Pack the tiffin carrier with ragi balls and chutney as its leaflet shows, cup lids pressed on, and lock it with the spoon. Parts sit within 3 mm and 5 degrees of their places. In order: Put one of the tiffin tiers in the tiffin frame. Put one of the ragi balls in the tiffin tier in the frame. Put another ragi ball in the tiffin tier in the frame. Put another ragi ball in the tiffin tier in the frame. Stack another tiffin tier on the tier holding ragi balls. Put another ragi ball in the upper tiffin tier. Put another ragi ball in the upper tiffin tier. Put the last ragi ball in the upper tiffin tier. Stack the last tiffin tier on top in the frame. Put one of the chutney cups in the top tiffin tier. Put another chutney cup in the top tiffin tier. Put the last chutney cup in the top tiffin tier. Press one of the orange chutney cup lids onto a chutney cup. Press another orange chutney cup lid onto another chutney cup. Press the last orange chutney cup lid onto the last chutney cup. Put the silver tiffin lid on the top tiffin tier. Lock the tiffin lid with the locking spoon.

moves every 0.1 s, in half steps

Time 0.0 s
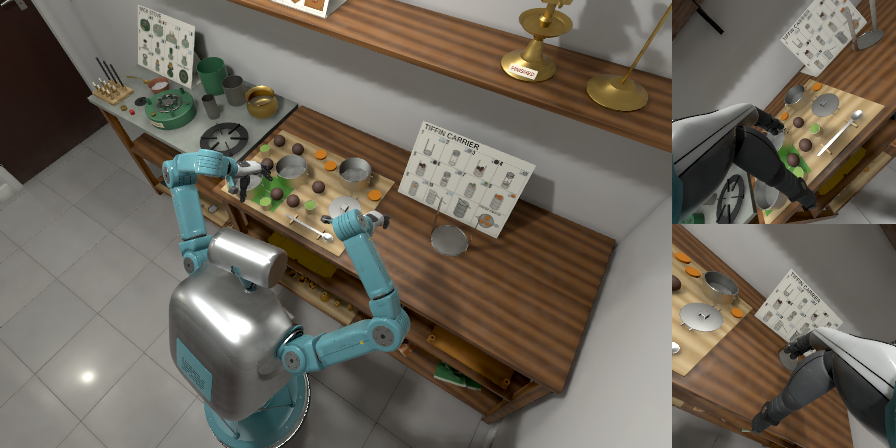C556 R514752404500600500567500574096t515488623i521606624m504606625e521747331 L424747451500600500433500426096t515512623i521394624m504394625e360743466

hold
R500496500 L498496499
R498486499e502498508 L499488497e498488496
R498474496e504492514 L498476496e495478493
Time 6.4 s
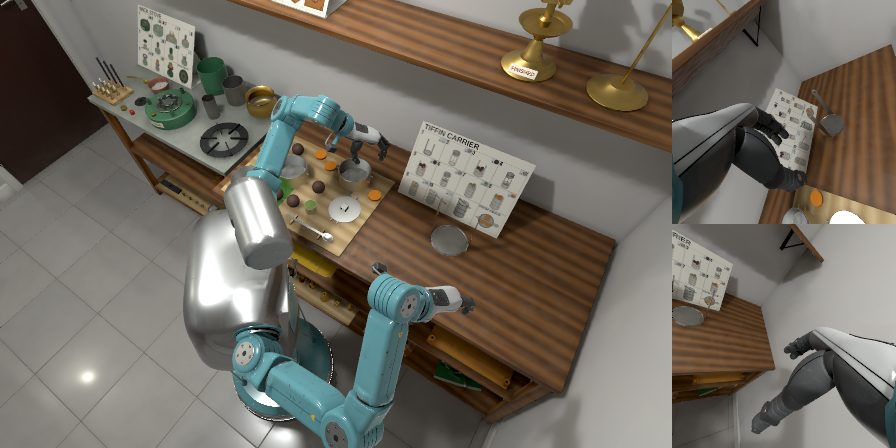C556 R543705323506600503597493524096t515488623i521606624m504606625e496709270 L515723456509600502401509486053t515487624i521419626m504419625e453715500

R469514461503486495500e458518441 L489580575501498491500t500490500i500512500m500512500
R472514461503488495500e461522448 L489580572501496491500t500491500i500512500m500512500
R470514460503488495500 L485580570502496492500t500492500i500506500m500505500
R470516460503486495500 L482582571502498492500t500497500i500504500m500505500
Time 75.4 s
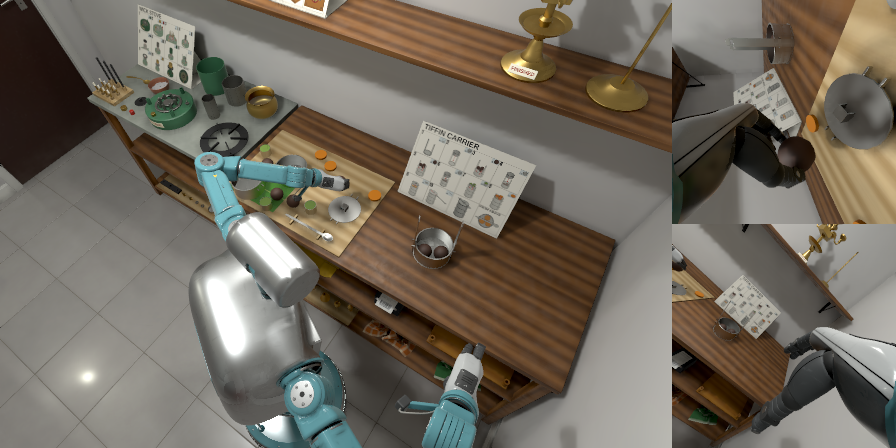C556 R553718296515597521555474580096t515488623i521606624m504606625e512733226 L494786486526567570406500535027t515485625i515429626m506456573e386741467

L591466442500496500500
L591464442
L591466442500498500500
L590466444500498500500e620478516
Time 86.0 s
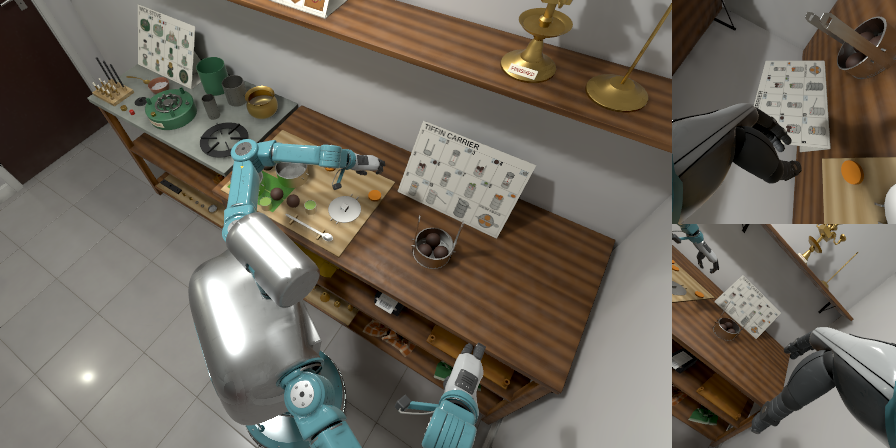C556 R553718296515597522555474580096t515488623i521606624m504606625e512733226 L517767482516590541402519495028t515474624i521431625m504433625e415737475

L407512564485490494500i500502500
L404516558488490493500
L402520554488490493500
L400526549488492493500
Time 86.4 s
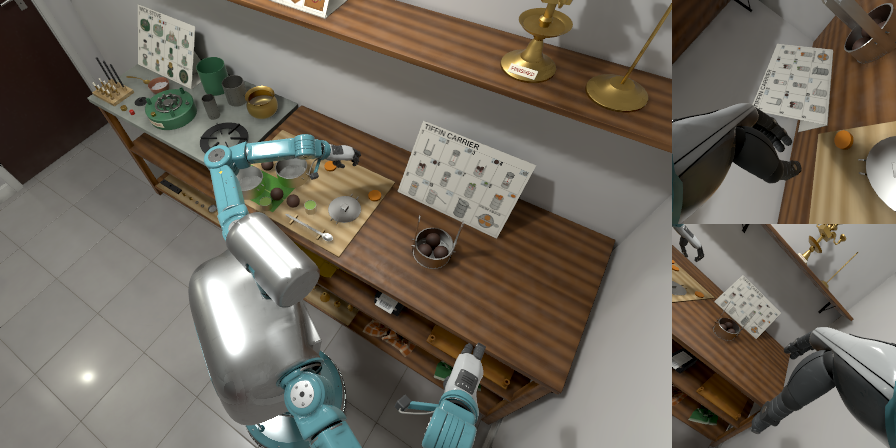C556 R553718296515597522555474580096t515488623i521606624m504606625e512733226 L497770494518593533404524486027t515474624i521433625m504433625e393738470

L399530543488492493500e412508456
L397532538488492493500e415512451
L398534533489490491500e424510447
Re497496498 L397536531489490491500e430506446
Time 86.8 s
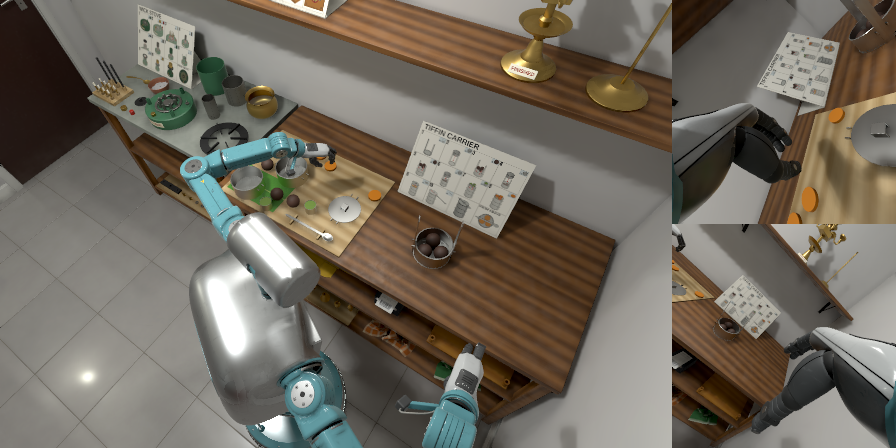C556 R553717296515597521555474580096t515488623i521606624m504606625e512733226 L476776502522594527407528478027t515474624i521433625m504433625e375740460

L397540531490492494500e439510446
L398536533491492492500e450512450
L396538532490492494500e456522452
L397538531488492493500e462532453
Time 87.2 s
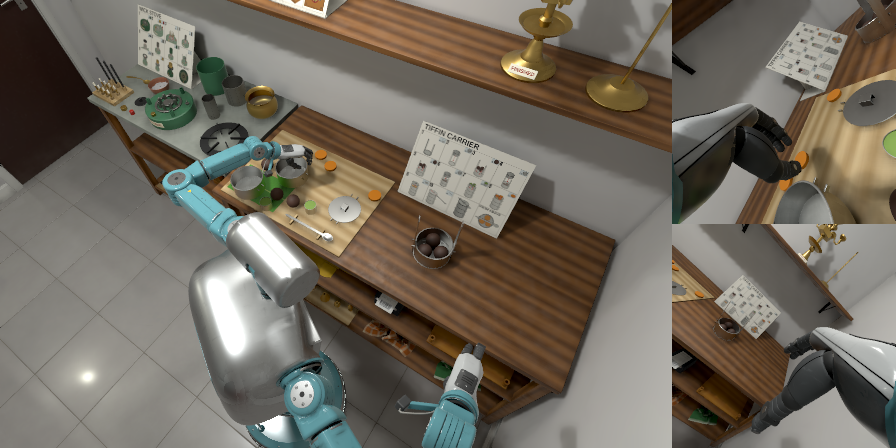C556 R553717296515597521555474579096t515488623i521606624m504606625e512732226 L454784509525594521410531470027t515474624i521433625m504433625e364743449

L397538531489492491500e471540458
L399538532491492492500e478542462
L408534528491492495500e485538470
L423528522491492495500
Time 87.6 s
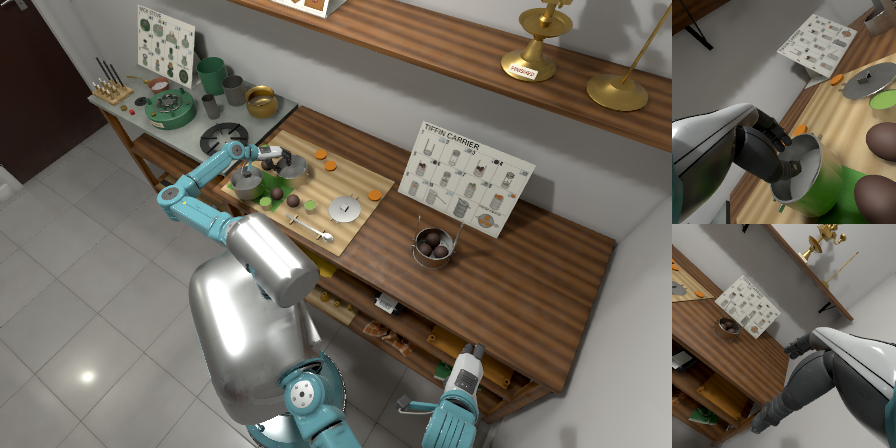C556 R553718296515597521555474580096t515488623i521606624m504606625e512733226 L433792515530594516414534463027t515474624i521433625m504433625e359752441

L454516512
L484506504
hold
hold
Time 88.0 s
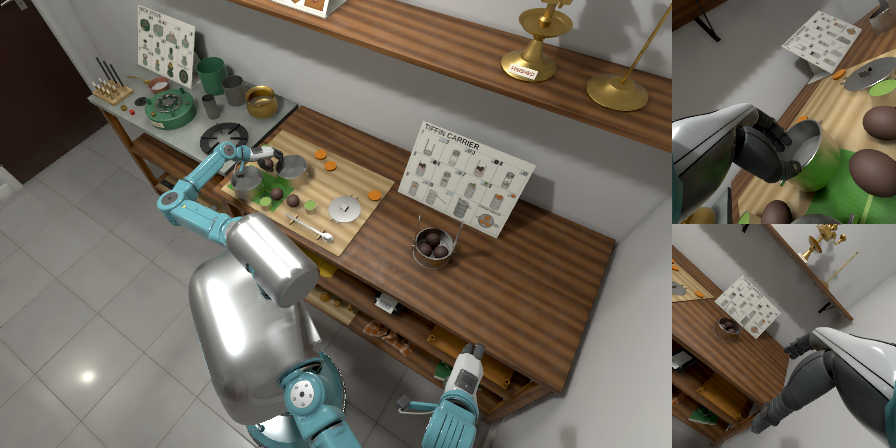C556 R553718296515597521555474580096t515488623i521606624m504606625e512733226 L427794516531594514415534460027t515474624i521433625m504433625e359754439

hold
hold
hold
L499518502
L499538502
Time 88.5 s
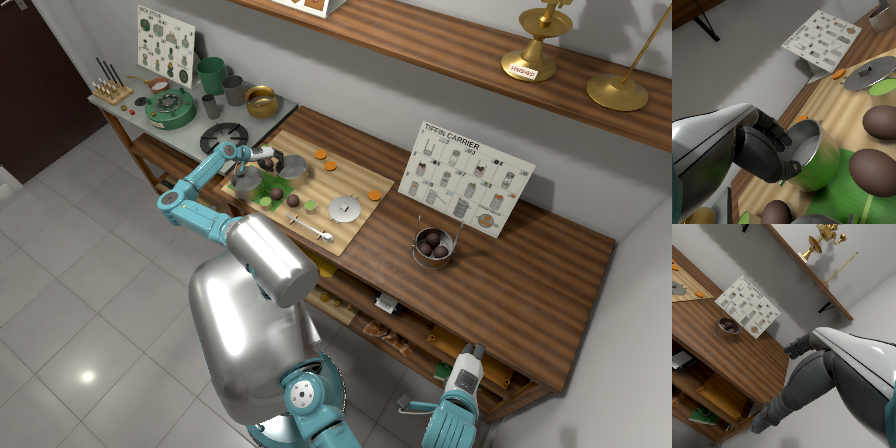C556 R553718296515597521555474579096t515488623i521606624m504606625e512733226 L427795517531594515415534460027t515474624i521433625m504433625e359754439

L499548502
L499546502
L499542502
L498536499
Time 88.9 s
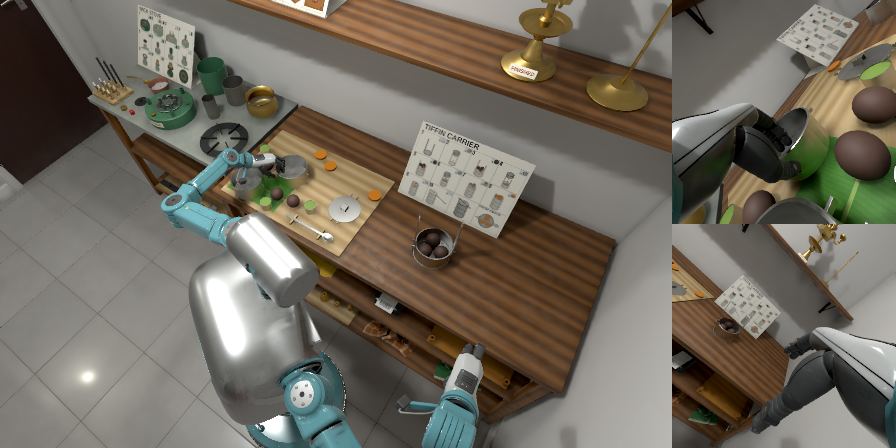C556 R553718296515597521555474579096t515488623i521606624m504606625e512733226 L427805517531594514415534460027t515474624i521433625m504433625e360759440

L498522499
hold
hold
hold
Lt500495500i500505500m500505500
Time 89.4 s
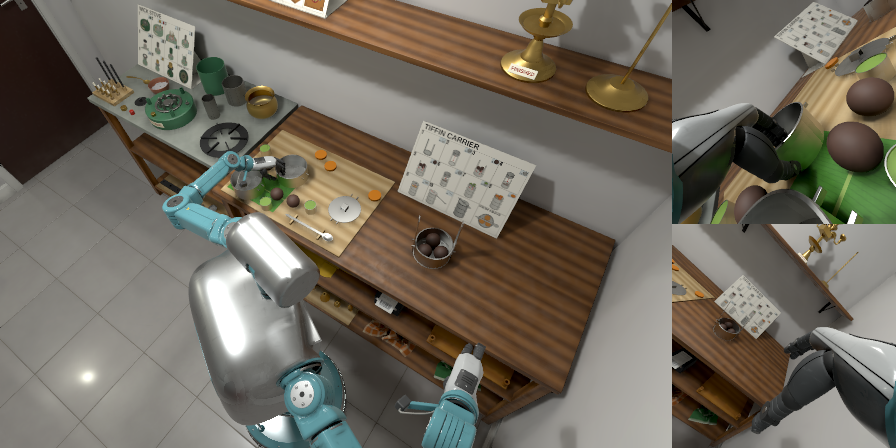C556 R553718296515597521555474580096t515488623i521606624m504606625e512733226 L427808517531594514415534460027t515474624i521433625m504433625e360760439

hold
Lt500495500i500505500m500505500
Lt500495500i500505500m500505500
Lt500496500i500505500m500505500
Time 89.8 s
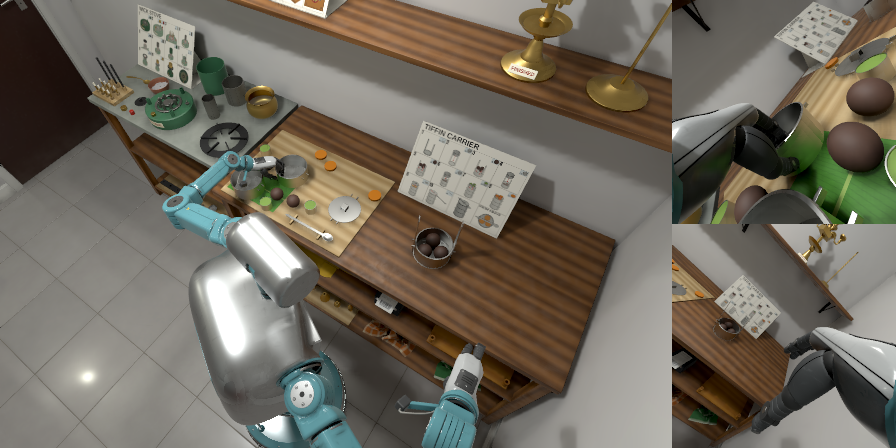C556 R553718296515597521555474580096t515488623i521606624m504606625e512733226 L427808517531594514415534460014t515468624i521440625m504439625e360760440

Lt500496500i500505500m500505500
Lt500495500i500505500m500505500
Lt500495500i500505500m500505500
Lt500497500i500506500m500505500
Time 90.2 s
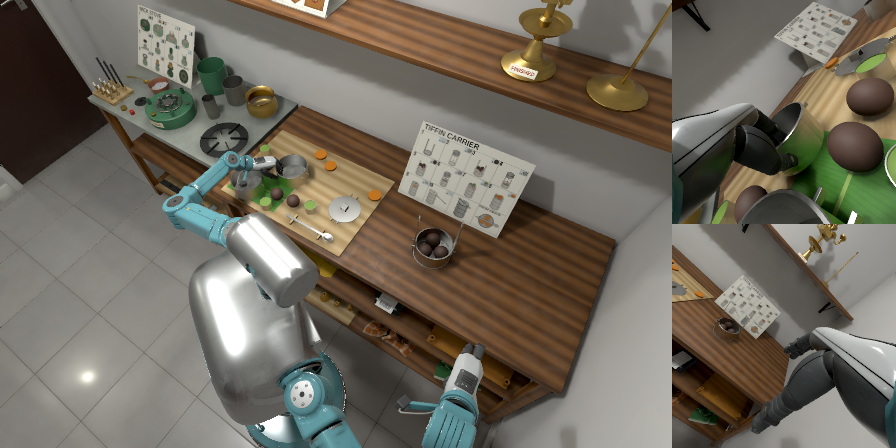C556 R553718296515597521555474580096t515488623i521606624m504606625e512733226 L427808517531594514415534460003t515463625i521445626m504445625e360760440

Li500502500m500501500
Lt501489496i500506497m500502498
Lt503476490i499514493m501506496
Lt504466482i498521489m501511494
Li498521489
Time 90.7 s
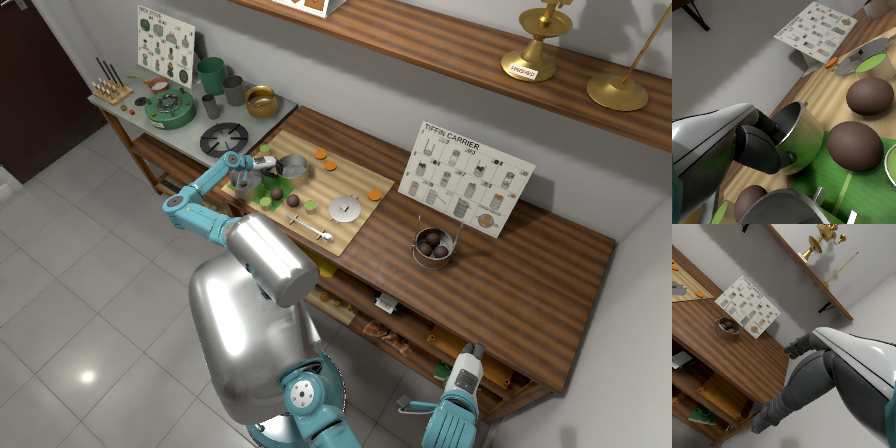C556 R553718296515597521555474580096t515488623i521606624m504606625e512733226 L427808517531594514415534460000t516459623i522447625m505446625e360760440

Li498522489m500512494
Lt505470484
hold
Li499522488
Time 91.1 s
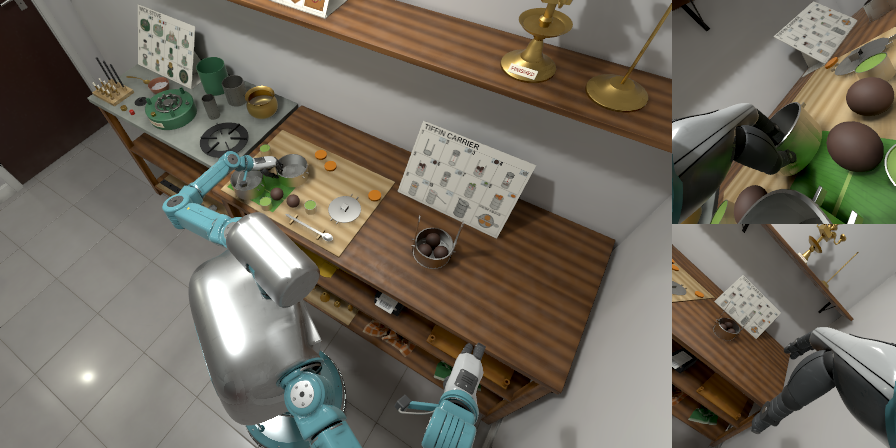C556 R553718296515597521555474580096t515488623i521606624m504606625e512733226 L427808517531594514415534460000t516459623i520447625m503447625e360760440

hold
hold
hold
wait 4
L506468497
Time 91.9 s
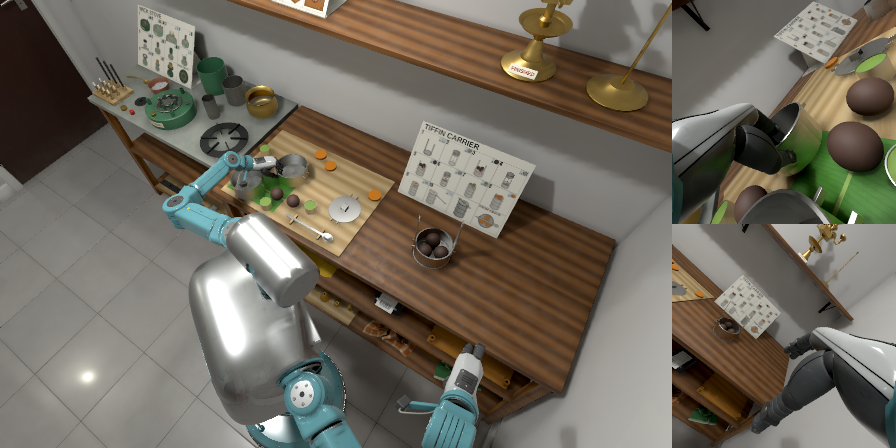C556 R553718296515597521555474580096t515488623i521606624m504606625e512733226 L427807517531594514415534460000t516459623i520448625m503447625e360760440

L518438492500498500500
L547432479500496500500
L571442465500496500500
L588450459500494500500
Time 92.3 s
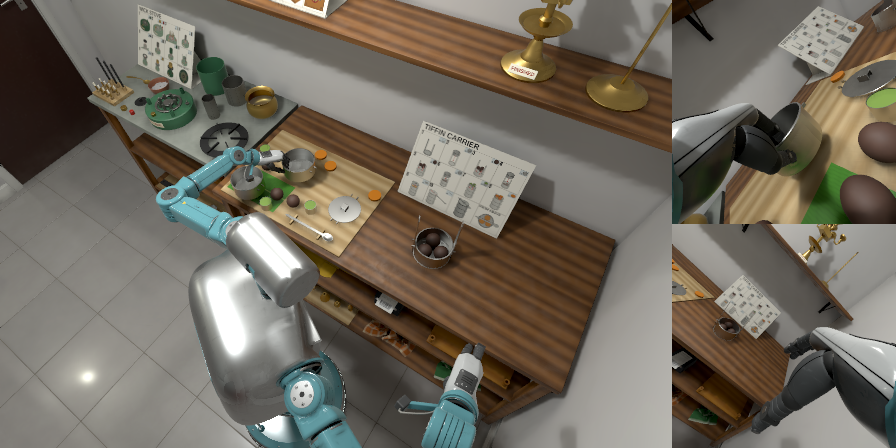C556 R553718296515597521555474579096t515488623i521606624m504606625e512733226 L436795513530594515416533458000t516459623i520448625m503447625e359751440

L592454456501494498500
L595456455501494498500e519436532
L596458454499494497500e527450537
L597458452499494497500e532476537
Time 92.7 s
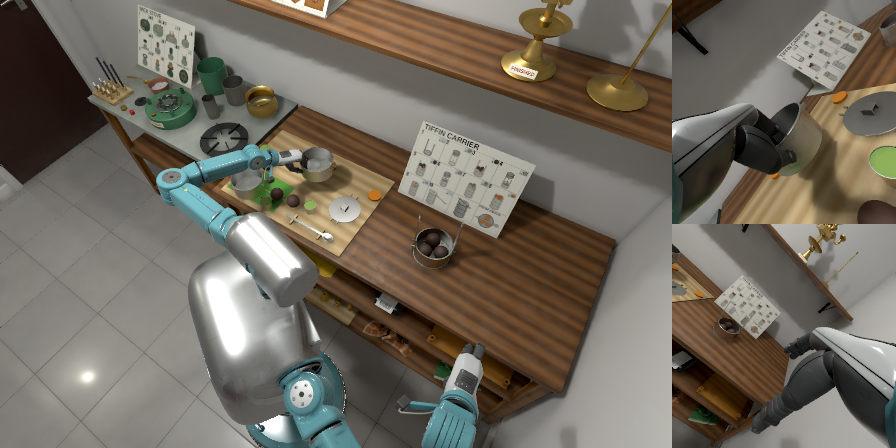C556 R553717296515597521555474579096t515488623i521606624m504606625e512732226 L458785502529594516418533454000t516459623i520448625m503447625e362737447

L596460454499494497500e534504541
L595458455501494498500e545518547
L594454457502492497500
L591458453501492498500
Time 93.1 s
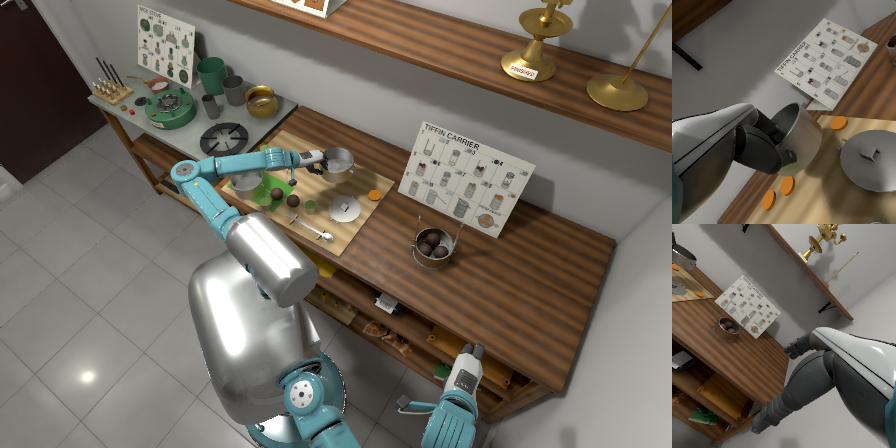C556 R553718296515597521555474580096t515488623i521606624m504606625e512733226 L475778494529594518420534451000t516459623i520448625m503447625e371739456

L593456450501492498500
L591460446501492498500
L589460443501494498500
L588462440500494500500
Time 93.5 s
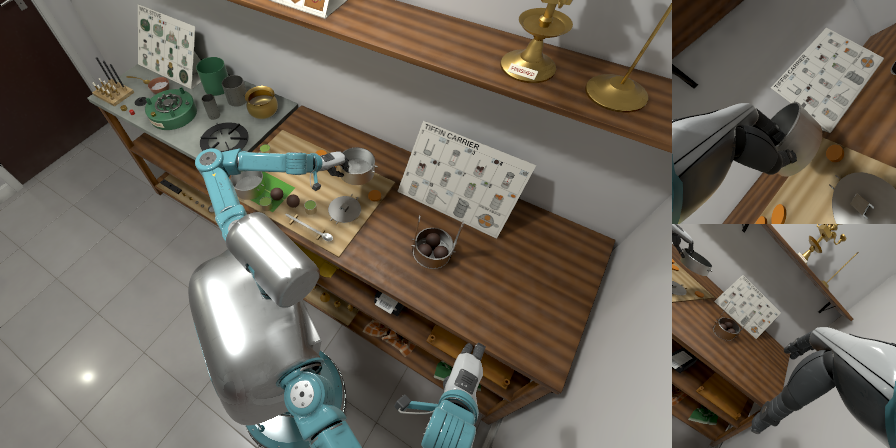C556 R553717296515597521555474580096t515488623i521606624m504606625e512733226 L497768481528594520423534447000t516459623i520448625m503447625e389739468

L587464437500494500500
L585464433501492498500
L581466431501492498500e624482521
L579466428501492498500e627474508
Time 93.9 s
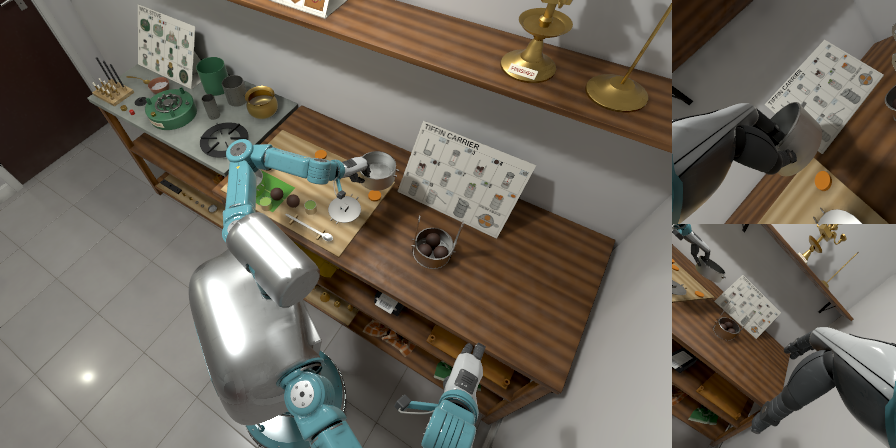C556 R553718296515597521555474580096t515488623i521606624m504606625e512733226 L512762469527594521426534443000t516459623i520448625m503447625e414737475

L576468424502494501500
L575468418502494501500
L571472416501492498500
L570474415501492498500e621474462
